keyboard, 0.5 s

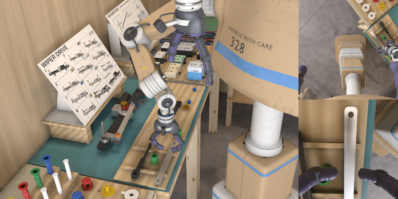R 9 869 993, 0 100 0, 94 0 -35, 28, tips 0 -23 130, 0 22 130. L 69 389 738, 0 100 0, -54 0 84, 126, tips 0 75 146, 0 -74 147. Base. Camera 915, -4 54 84, 100 7 0

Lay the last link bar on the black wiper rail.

R> d2 f1 s1 q1 x1
